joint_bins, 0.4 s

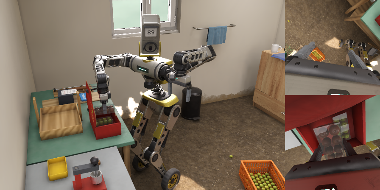R joints 103 -3 -100 58 -73 88 -90, 497 54 136, -1 0 -100, -50 -87 1, 60. L joints 13 129 -7 92 129 -96 -2, 312 482 310, 0 0 -100, 0 -100 0, 110. Torso joints 353. Base. Camera 1307 1242 909, -62 -65 -43, -72 70 -1

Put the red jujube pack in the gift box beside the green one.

120 95 129 68 126 135 87 132 128 128 128 128 128 128 128 255 128 128 128 128
